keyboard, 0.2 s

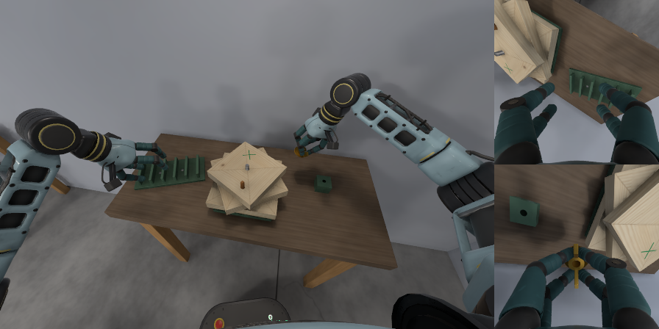R 184 438 438, -25 96 11, -96 -23 -14, 0, tips 19 -9 131, 19 7 131, -19 8 130, -19 -9 131. L -264 404 330, 33 87 36, -89 41 -19, 61, tips 19 39 131, 19 -39 131, -19 -39 131, -19 39 131. Base. Head -6 50. Camera 603, 0 77 64, 100 0 0

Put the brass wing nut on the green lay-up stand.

R> a48 r19 s14 i1 q10 l1
